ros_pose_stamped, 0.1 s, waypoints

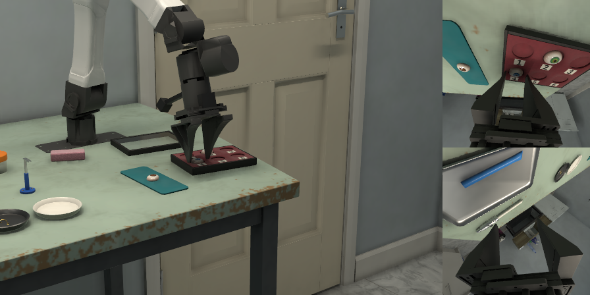R 332 -360 937, 51 52 -69, -15 84 52, 75. L 375 397 849, 33 -4 -94, 15 99 1, 38. Camera 1524 -403 1288, -77 57 -29, 60 80 0
right_pose: {position: {x: 0.3315, y: -0.3600, z: 0.9368}, orientation: {x: 0.003, y: 0.918, z: 0.282, w: 0.277}}
right_gripper: {position: 0.0750}
left_pose: {position: {x: 0.3747, y: 0.3974, z: 0.8495}, orientation: {x: 0.076, y: 0.983, z: -0.007, w: 0.168}}
left_gripper: {position: 0.0381}

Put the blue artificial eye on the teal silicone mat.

left_pose: {position: {x: 0.3749, y: 0.3952, z: 0.8494}, orientation: {x: 0.076, y: 0.983, z: -0.006, w: 0.167}}
left_gripper: {position: 0.0296}
